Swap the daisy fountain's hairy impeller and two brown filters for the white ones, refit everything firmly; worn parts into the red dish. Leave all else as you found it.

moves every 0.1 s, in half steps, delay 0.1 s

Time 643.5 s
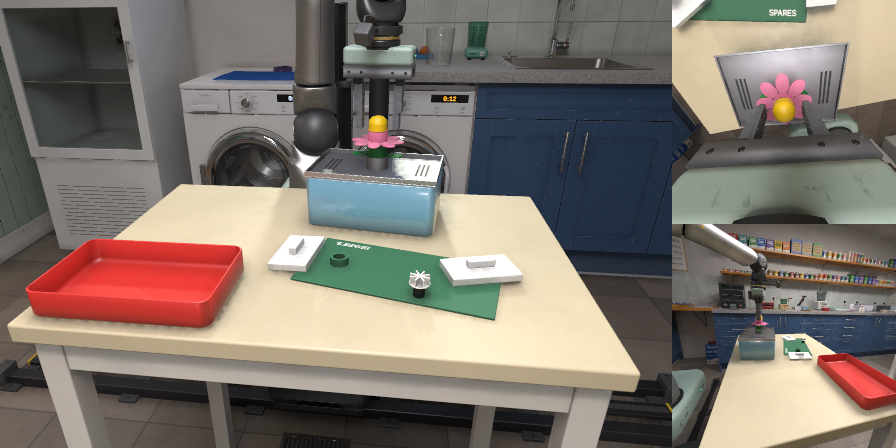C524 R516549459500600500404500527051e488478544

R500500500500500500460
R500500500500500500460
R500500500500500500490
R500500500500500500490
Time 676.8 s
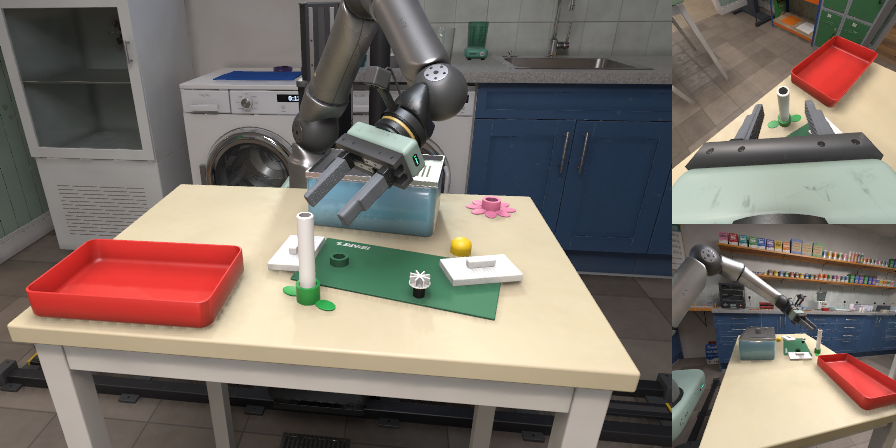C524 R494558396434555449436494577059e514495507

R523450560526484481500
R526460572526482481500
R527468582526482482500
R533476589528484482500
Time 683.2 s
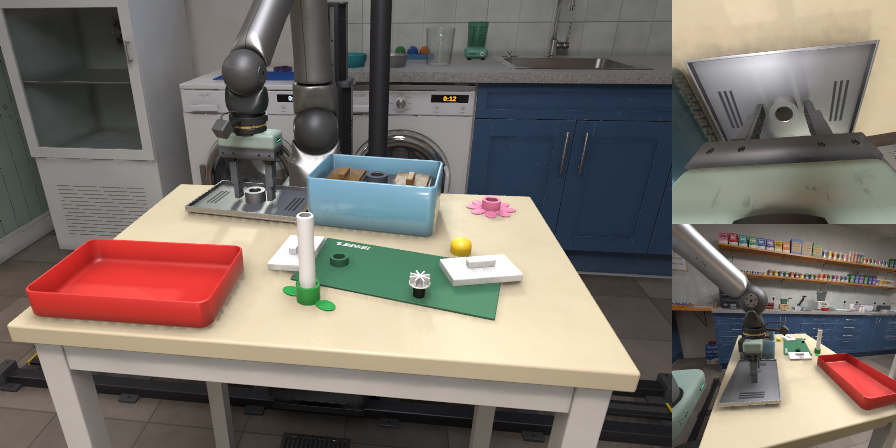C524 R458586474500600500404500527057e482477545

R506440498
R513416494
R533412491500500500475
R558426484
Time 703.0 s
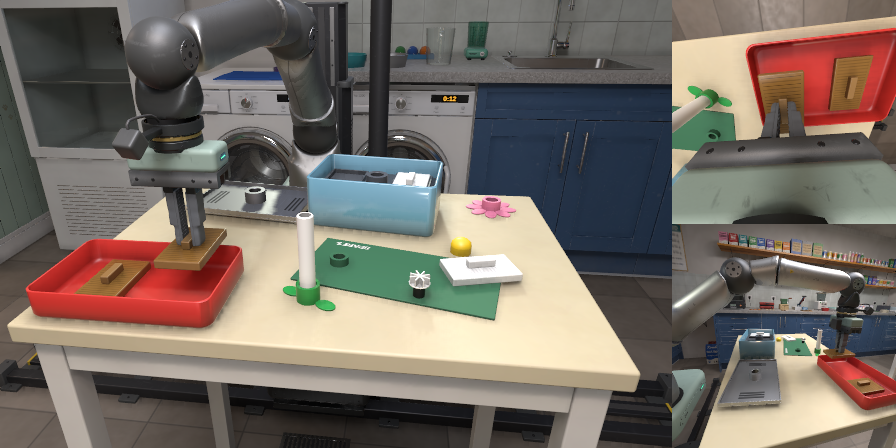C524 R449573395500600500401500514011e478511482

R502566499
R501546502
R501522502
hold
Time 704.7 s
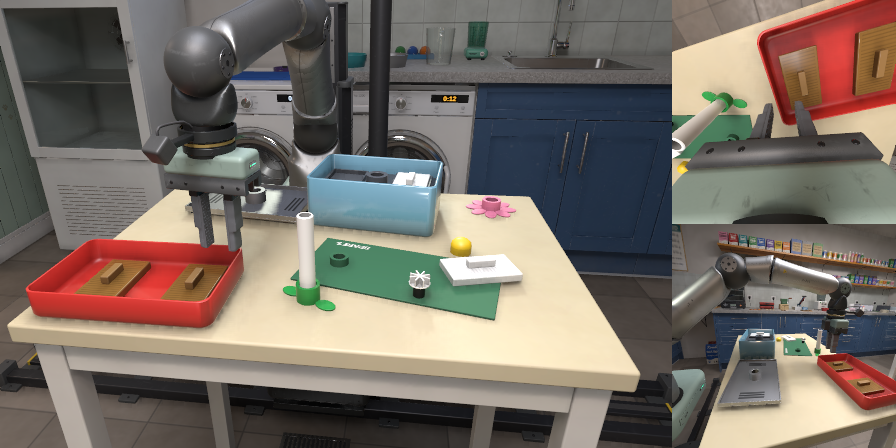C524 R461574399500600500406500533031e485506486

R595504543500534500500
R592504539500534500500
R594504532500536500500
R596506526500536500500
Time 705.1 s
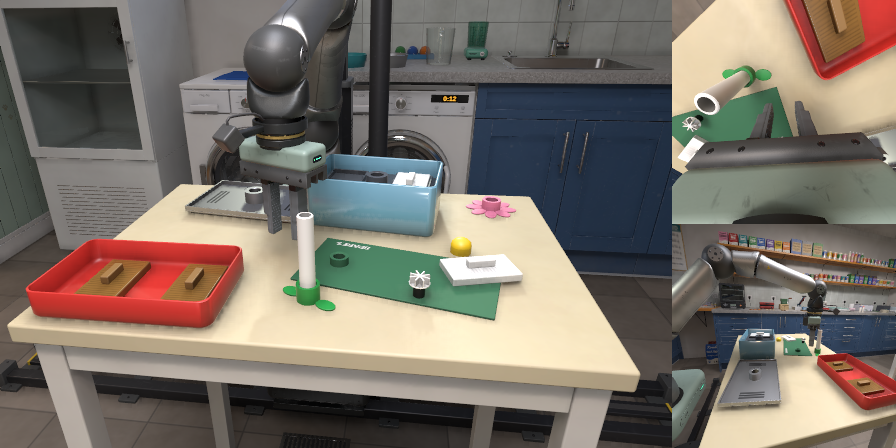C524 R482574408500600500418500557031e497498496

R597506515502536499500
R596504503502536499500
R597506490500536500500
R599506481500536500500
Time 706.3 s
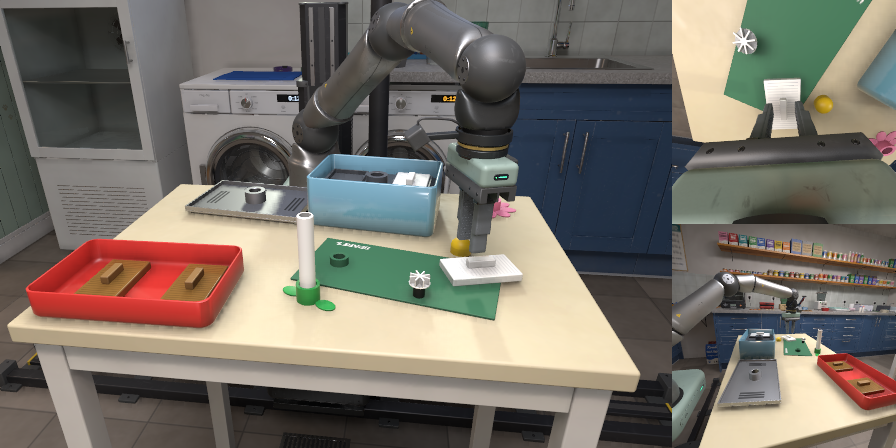C524 R546577404500600500484500599031e526513492

R504500499499502498500
hold
R498500501500500500500
hold
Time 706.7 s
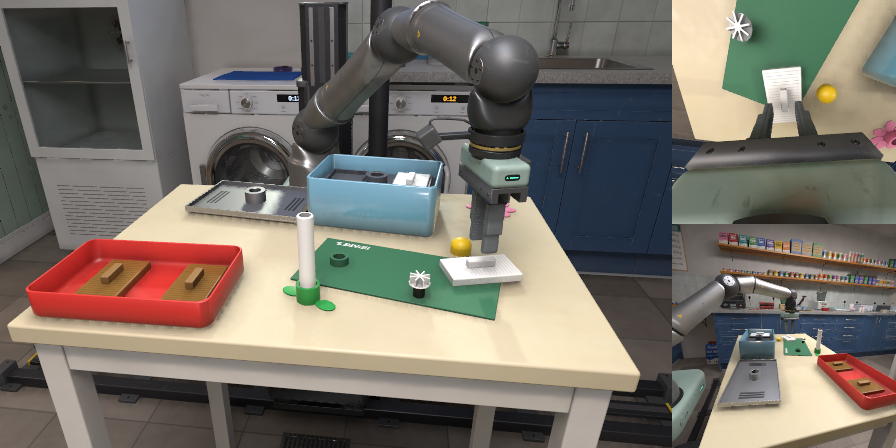C524 R548578404500600500488500599031e527514492

R500502500
R500518500
R500532500
R502536499
R500532500
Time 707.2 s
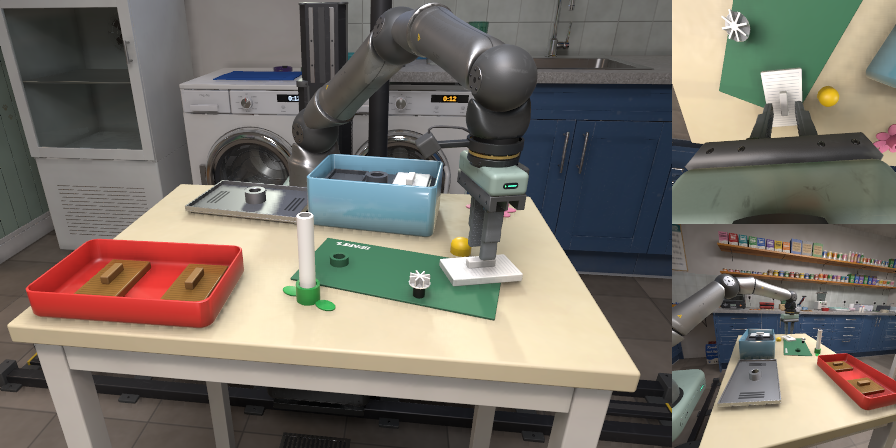C524 R548581404500600500487500599031e528515492

R500518500
R500506500
hold
R500500500500500500469
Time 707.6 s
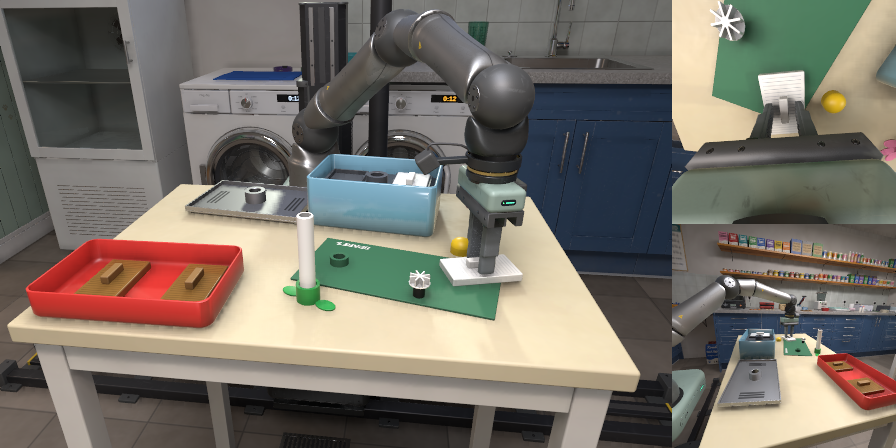C524 R548586404500600500487500599031e528515491

hold
hold
hold
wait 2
R500478500500494500500
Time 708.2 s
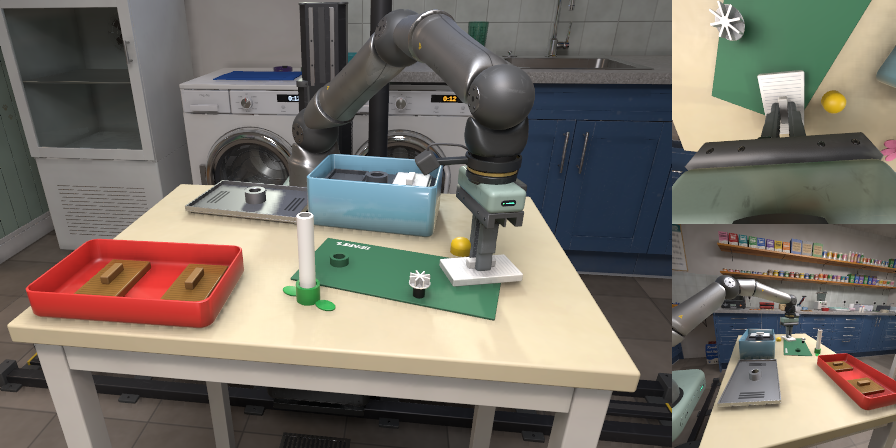C524 R548586404500600500487500599011e528515491

R499452502500486500500
R492428510500476500500
R486414518500470500500
R474412532500466500500
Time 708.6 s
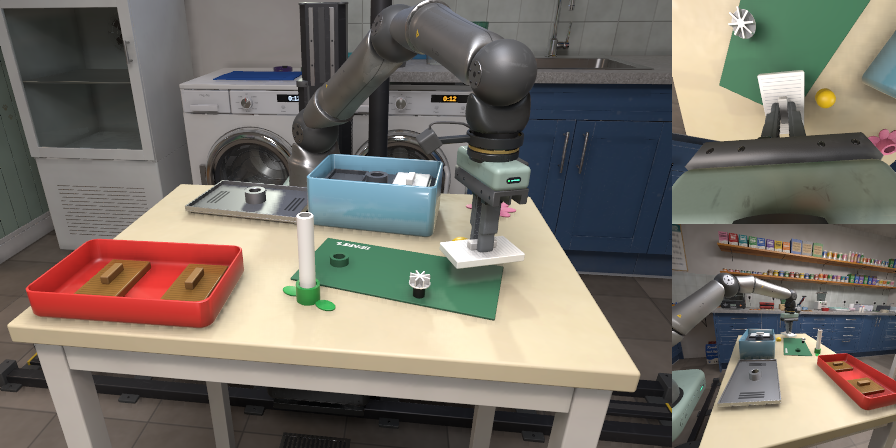C524 R547576405500600500477500597011e526513493

R461424548500466500500
R451448563500466500500
R441470574500466500500
R438484577502466501500
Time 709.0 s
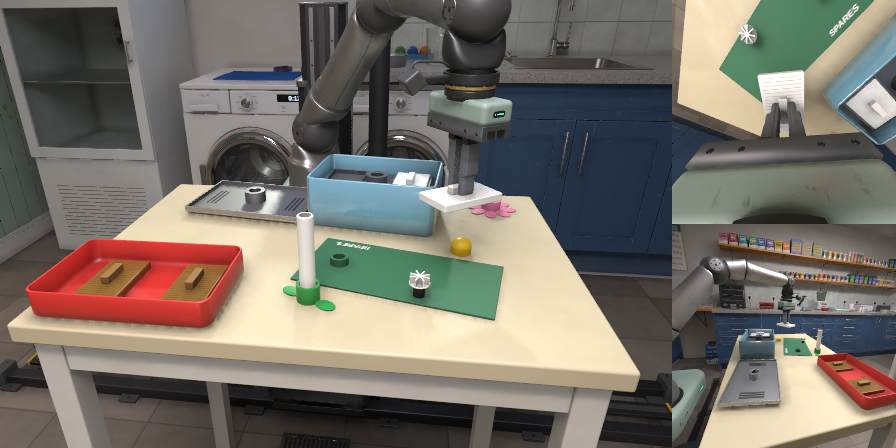C524 R539560415500600499452501588011e519499504

R437490580502464501500
R437494580500464500500
R437494580500466500500
R439494579501466502500
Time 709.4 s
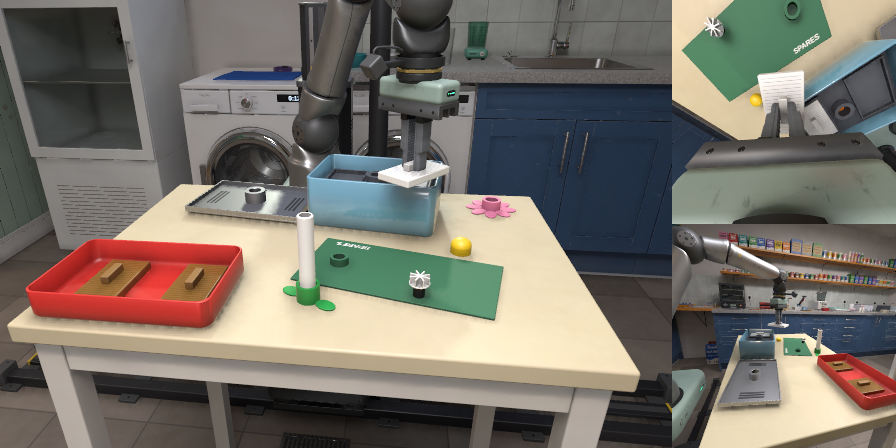C524 R525558433500600500430501572011e507486521

R439494579501466502500
R437498580502466499500
R438506577502466499500
R445522571500468500500
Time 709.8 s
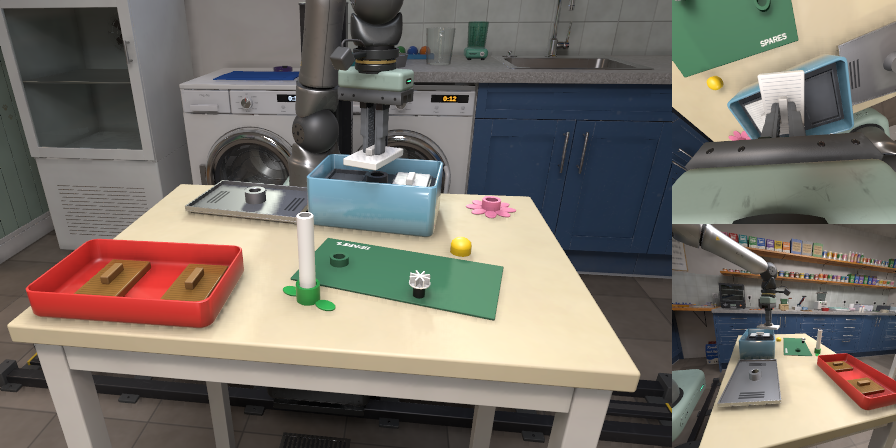C524 R513557448500600499416500554011e494479537

R454540558501470502500
R470552535502476501500
R487550514500486500500
R497530503500494500500
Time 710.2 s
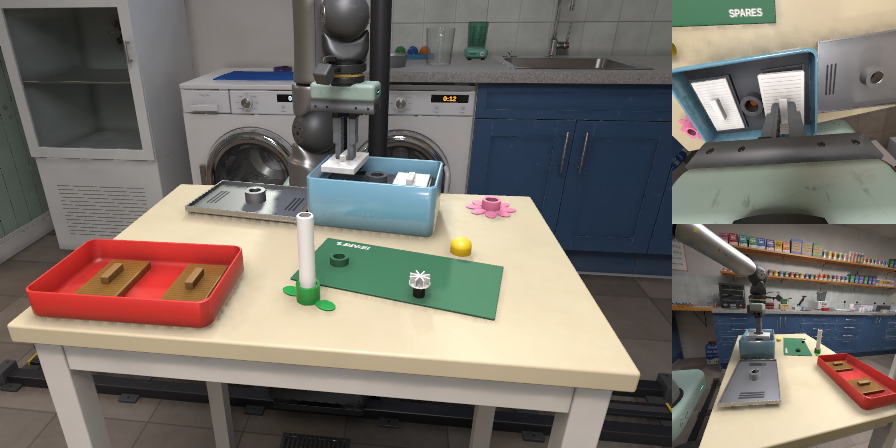C524 R501565463500600500405500530011e485477547

hold
hold
hold
hold
R502504499
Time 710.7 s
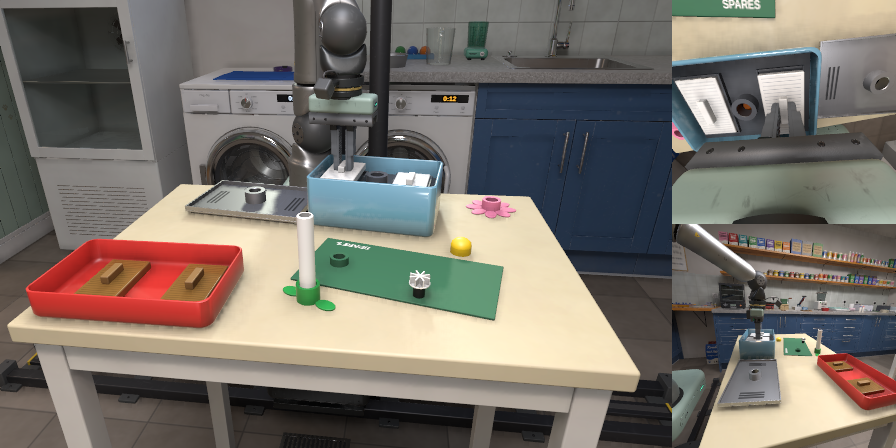C524 R501569463500600500404500527011e486477546

R502508499
R502510499500498500500
R499510498
R499510498
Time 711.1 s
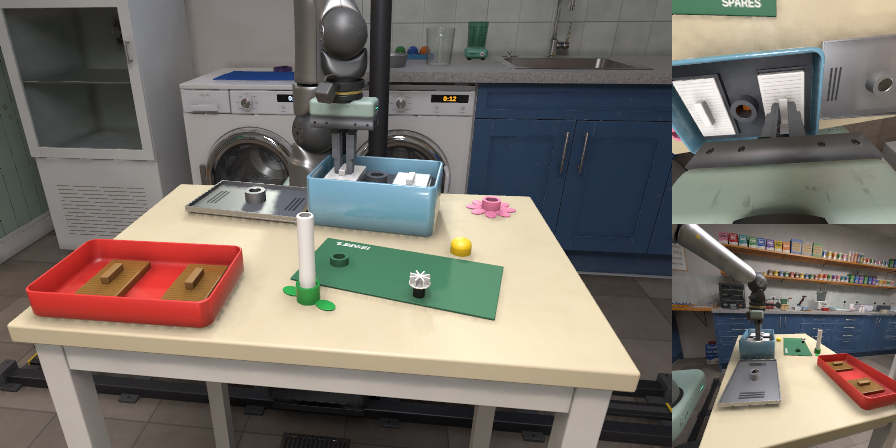C524 R501571463500600500404500527011e486477546

R500508500
hold
R500502500
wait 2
R500502500500500500517
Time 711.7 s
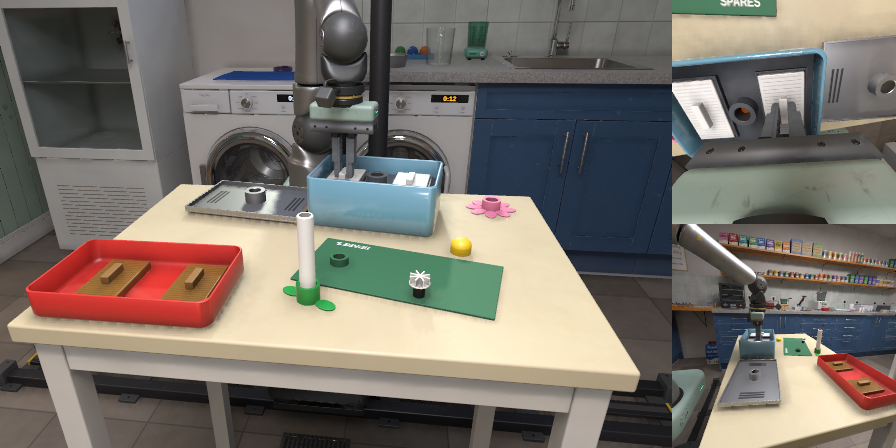C524 R501572463500600500404500527011e487477545

hold
hold
hold
R500490500
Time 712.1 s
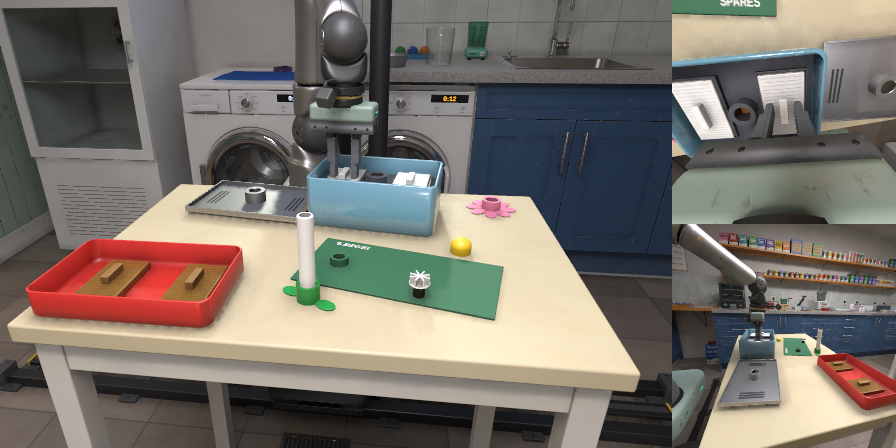C524 R501572463500600500404500527028e487477545

R502472499
R521464494500500500529
R550470486
R566480482
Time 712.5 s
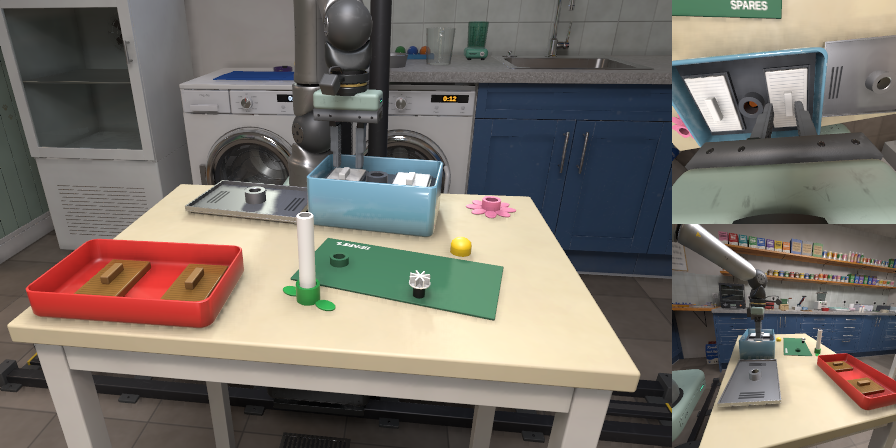C524 R504566462500600500404500527046e486477546

R560488486
R541496489
R517500495
hold
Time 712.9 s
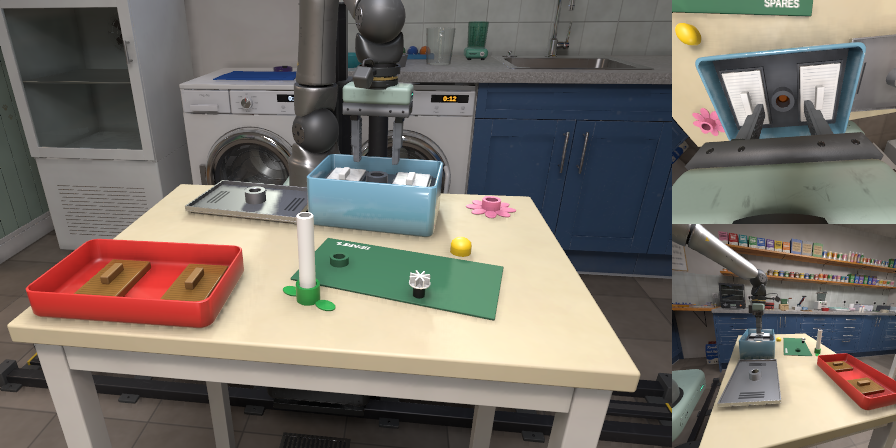C524 R516564459500600500404499527057e491478542

hold
R502516499500502500500
R506530498
R504534499
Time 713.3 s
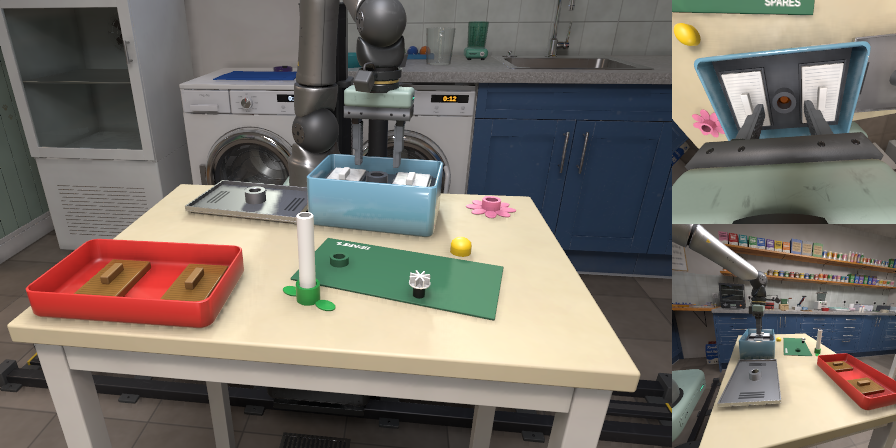C524 R516567459500600500404500527057e491478541

R500530500
R500518500
hold
R500500500
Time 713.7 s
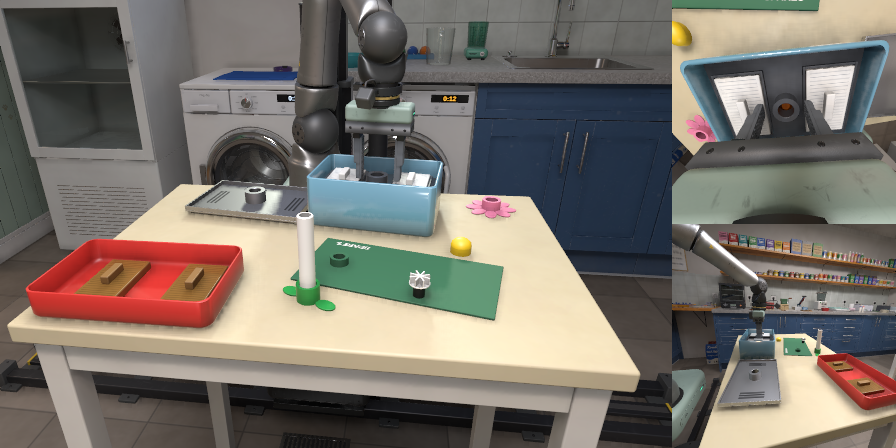C524 R516572459500600500404500527057e493478539

R500500500500500500460
R500500500500500500460
R500500500500500500460
R502500499500500500490
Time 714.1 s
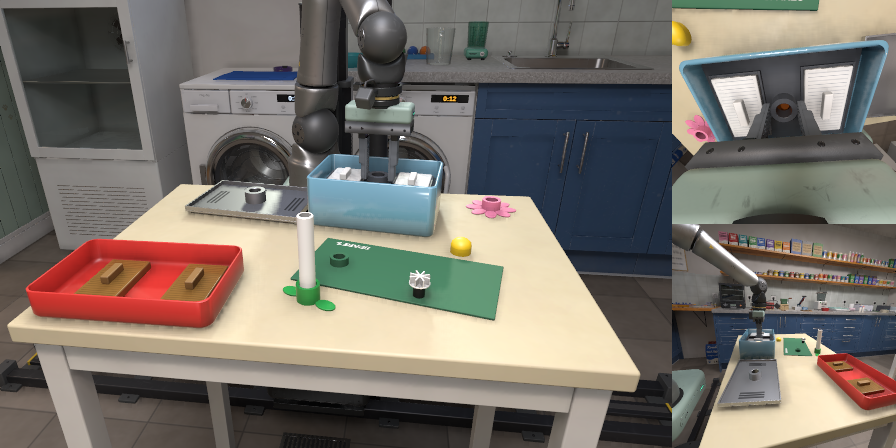C524 R516572459500600500404499528037e493478539

R500500500500500500490
R500500500499500498490
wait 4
R502476499
R500450500
R500428500
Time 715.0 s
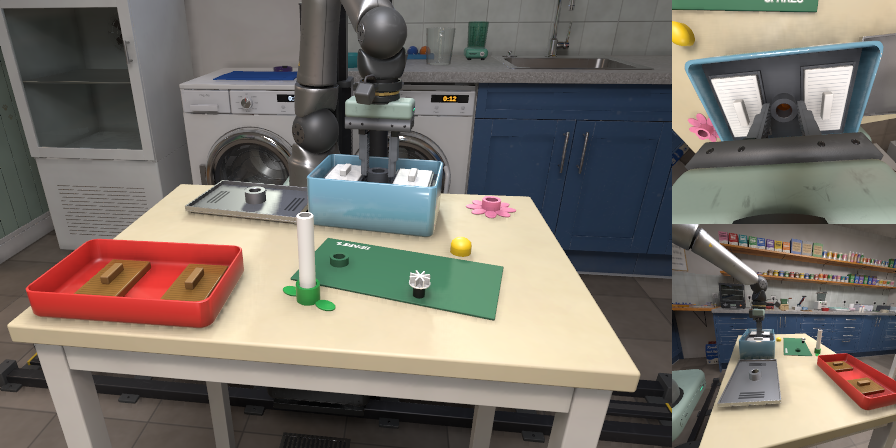C524 R516568459500600500404500527037e493478540

R493422498500500500500
R467434492
R438456486
R416480481
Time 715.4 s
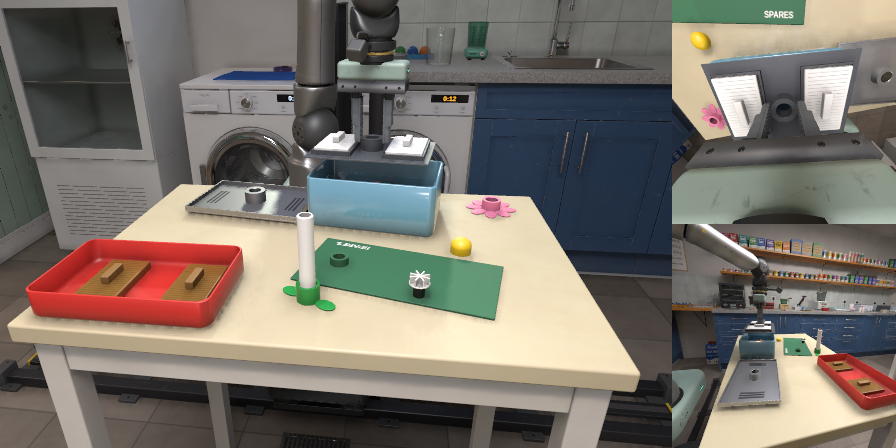C524 R511554458500600500404500527037e489478544

R405498478
R401508477
R402512477
R401512477
